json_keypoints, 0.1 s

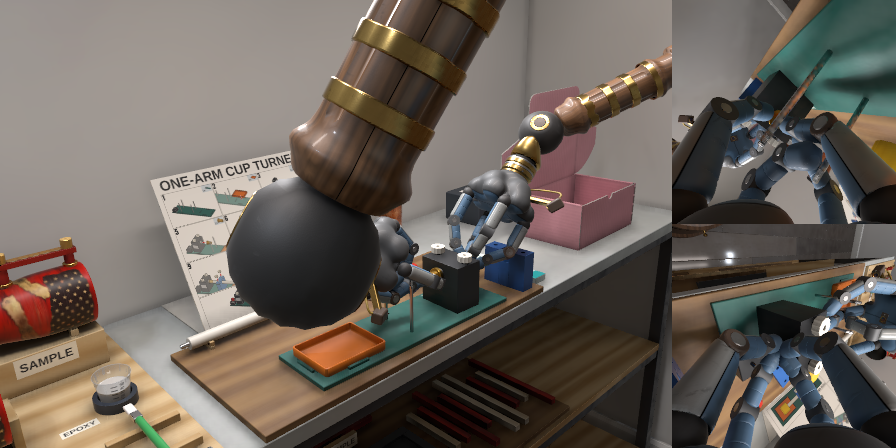R 506 -127 95, 4 70 -71, 73 46 50, 5, tips 0 -16 178, 7 -2 172, -4 9 173, -15 -4 178. L 513 -9 94, -1 -85 -53, 2 53 -85, 0, tips 0 6 176, 30 0 179, 0 26 113, -29 0 179. Base. Camera -145 686 515, 74 -59 -32, -63 -77 -5
{"right": {"points": [501.6, -210.9, 179.8, 497.1, -132.5, 88.2, 515.8, -120.8, 100.8], "thumb": [0.0, -16.1, 178.1], "index": [7.3, -1.8, 172.1], "middle": [-4.2, 8.8, 173.0], "ring": [-15.0, -3.7, 178.4]}, "left": {"points": [514.1, 92.1, 158.4, 513.1, -4.0, 85.8, 512.7, -14.7, 102.7], "thumb": [0.0, 5.8, 176.1], "index": [30.1, -0.5, 178.8], "middle": [-0.2, 25.7, 113.4], "ring": [-29.4, -0.2, 178.9]}, "base": [0.0, 0.0, 0.000]}

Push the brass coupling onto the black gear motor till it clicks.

{"right": {"points": [501.2, -212.0, 179.8, 495.6, -134.1, 87.6, 516.5, -121.0, 101.8], "thumb": [0.0, -13.8, 176.6], "index": [14.7, 5.5, 176.0], "middle": [2.2, 14.2, 175.9], "ring": [-12.6, -2.4, 177.3]}, "left": {"points": [514.4, 97.7, 158.2, 513.3, 0.5, 87.2, 513.0, -9.9, 104.3], "thumb": [0.0, -4.2, 172.1], "index": [30.0, -0.5, 178.8], "middle": [-0.2, 25.9, 113.4], "ring": [-29.3, -0.1, 178.7]}}
